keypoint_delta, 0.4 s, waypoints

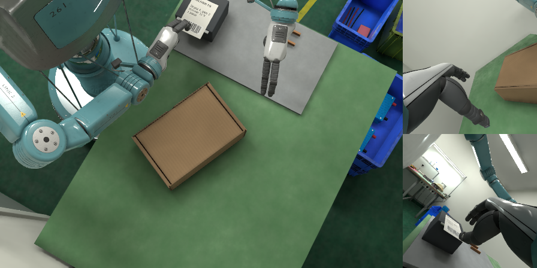R -62 1271 549, 40 74 54, 45 -67 59, 31, tips 15 24 125, 21 70 125, 4 70 125. L 161 1195 409, -6 90 -42, 12 43 90, 96, tips 15 13 123, 21 -107 124, 4 -107 125. Base. Camera 1408, 0 98 21, 100 0 0

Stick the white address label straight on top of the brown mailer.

R506536507503497502499503497t500500500i500500500m500500500 L500500500t500500500i500500500m500501500 B500500500
